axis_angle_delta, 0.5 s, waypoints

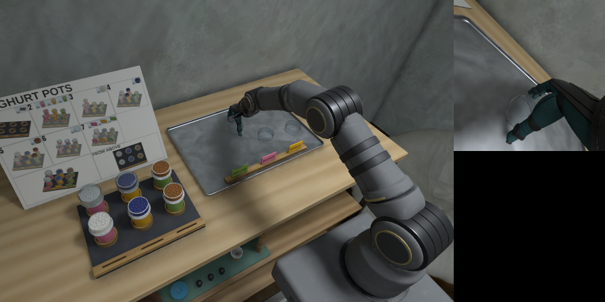R 674 -1 25, 0 0 -100, 99 -12 0, 78, tips 13 -6 105, 18 85 106, 3 84 105. Base. Camera 6 435 738, 58 -36 -73, -48 -88 5

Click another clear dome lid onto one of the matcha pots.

position: 0.0 0.0 0.1; rotation: -0.06 0.01 -1.00 0.5; gripper: 4.9; thumb: 0.0 1.5 -0.1; index: 0.0 -1.6 -0.1; middle: 0.0 -1.7 0.0
base: 0.0 0.0 0.0
